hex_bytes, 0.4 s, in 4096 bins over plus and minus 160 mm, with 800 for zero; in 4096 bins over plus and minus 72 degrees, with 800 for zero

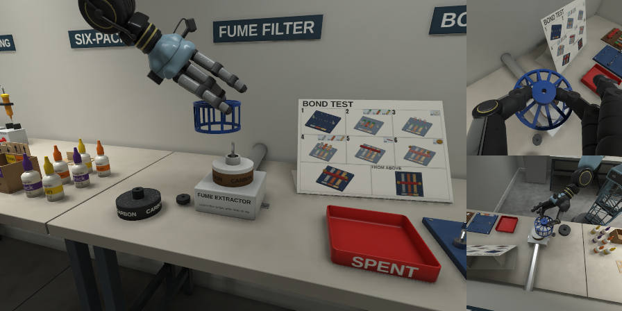R -50 44 635, 69 63 36, 48 -2 -88, 37, tips 0 -32 175, 30 95 176, 0 29 177, -30 100 174. Camera 334, 0 31 95, 100 0 0

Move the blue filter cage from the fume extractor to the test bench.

5414587A881D7FB7E9DA28007F880E80080080080080E8008007C081C
